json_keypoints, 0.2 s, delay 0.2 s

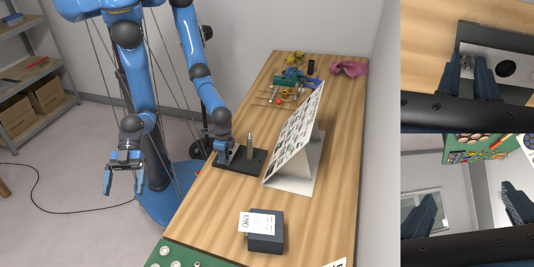R 279 -656 1039, 31 -85 -42, 94 34 0, 94. L 425 -218 820, -1 1 -100, 0 100 1, 22. Base. Camera 802 -1102 1717, -37 70 -61, 91 40 -10
{"right": {"points": [241.8, -553.5, 1089.7, 225.5, -675.1, 1038.9, 332.6, -636.1, 1039.1]}, "left": {"points": [425.8, -218.2, 940.2, 424.8, -196.3, 820.3, 424.8, -238.8, 820.1]}, "base": [0.0, 0.0, 0.000]}

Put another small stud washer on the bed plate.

{"right": {"points": [241.9, -553.6, 1089.5, 225.6, -675.3, 1038.6, 332.7, -636.3, 1038.8]}, "left": {"points": [425.8, -218.1, 939.9, 424.8, -189.4, 820.0, 424.8, -245.8, 819.8]}, "base": [0.1, 0.0, 0.000]}
